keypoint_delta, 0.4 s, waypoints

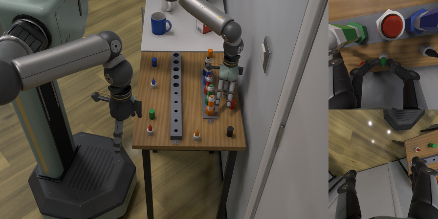R -126 895 764, 0 100 0, 25 0 97, 126, tips 0 -75 145, 23 74 147, 0 74 147, -23 74 147. L 254 1116 1170, -1 100 0, 25 0 97, 12, tips 0 16 145, 23 -99 133, 0 -13 146, -23 -101 131. Base. Camera 1156, -1 73 69, 100 1 0

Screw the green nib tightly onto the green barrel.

R500500501500499499500500499 L497465499494500488508500511t500489496i500508507m500516494r500510508 B500500500
